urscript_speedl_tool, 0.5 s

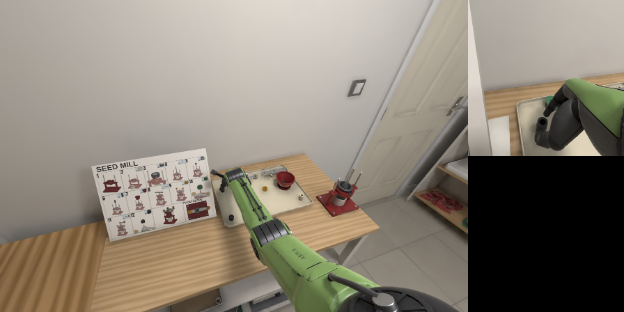R -51 671 650, -40 91 14, 33 0 94, 18, tips 15 24 124, 15 70 126, 6 43 75, -10 40 66. Base. Camera 1581, 0 61 80, 100 0 0

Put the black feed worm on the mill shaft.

speedl(in_tool([0.002, 0.000, 0.008, 0.01, 0.00, -0.01]), a=5)
rq_move(208)
set_thumb([0.000, 0.000, 0.000])
set_index([0.000, 0.000, 0.000])
set_middle([0.000, 0.000, 0.000])
set_ring([0.000, 0.000, 0.000])
set_base([0.000, 0.000, 0.000])
